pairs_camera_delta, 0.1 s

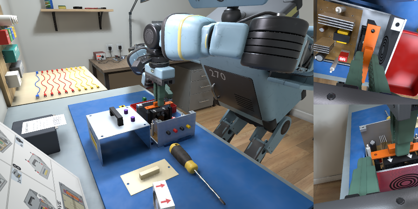R 44 -37 724, 45 65 -61, -88 19 -44, 0. L 8 -11 671, 1 92 40, -49 -35 80, 11. Base. Camera 365, -1 -92 -40

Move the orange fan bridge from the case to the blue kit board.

R: position x=+0 y=+7 z=+4 rotation rx=+1.4 ry=-0.3 rz=+0.1 | L: position x=+0 y=+1 z=+0 rotation rx=+0.1 ry=+0.0 rz=-0.1 grip=-11 | base forward=+0 left=+0 turn_left=+0.0
